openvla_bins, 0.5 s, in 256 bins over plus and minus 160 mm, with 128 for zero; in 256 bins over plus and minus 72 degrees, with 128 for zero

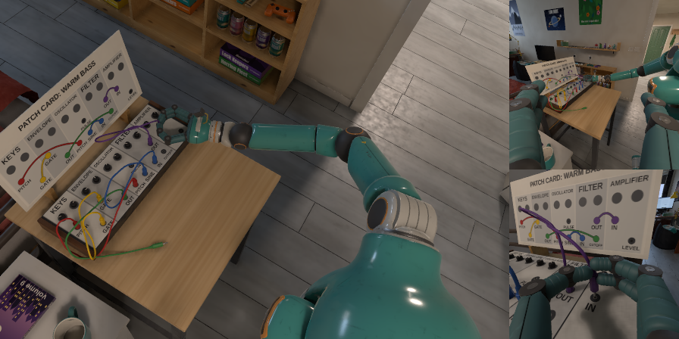R -266 -128 1160, -99 -16 -3, 12 -86 50, 0, tips 0 -10 129, 12 3 129, -12 9 131. L -159 360 607, 4 -83 55, 98 13 13, 126, tips 0 75 145, 12 -74 147, -12 -74 147. Base. Camera 1071, 15 -48 -86

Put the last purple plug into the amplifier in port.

127 131 133 128 128 128 0 128 128 128 128 128 128 128 128 128 128 128 128 128 128 128 255 128 128 128 128 128 128 128 128 128 128 128 128
